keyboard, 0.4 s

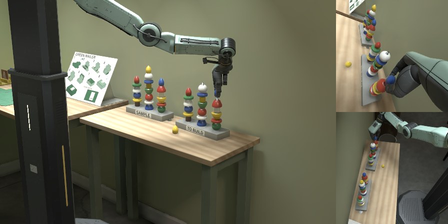R 234 518 2073, 0 100 0, -4 0 100, 13, tips 20 32 148, 21 75 150, 9 54 76, -13 51 67. Camera 738, 0 28 96, 100 0 0

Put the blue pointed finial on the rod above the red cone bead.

> a1 f10 x13
